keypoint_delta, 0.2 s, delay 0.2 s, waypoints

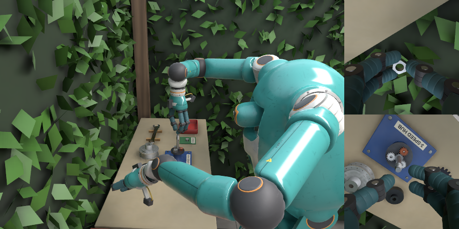R 19 492 1030, 0 100 0, 60 0 -80, 17, tips 0 -17 145, 12 16 147, -12 16 147. L -170 558 742, -63 61 48, -71 -22 -67, 6, tips 0 13 145, 12 -9 147, -12 -12 146. Base. Camera 652, 0 39 92, 100 1 0

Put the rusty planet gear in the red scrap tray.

R513531506512499511492499491t500499500i500500501m500500501 L500499500506504504496501496t500492497i500506497m500507497 B500500500
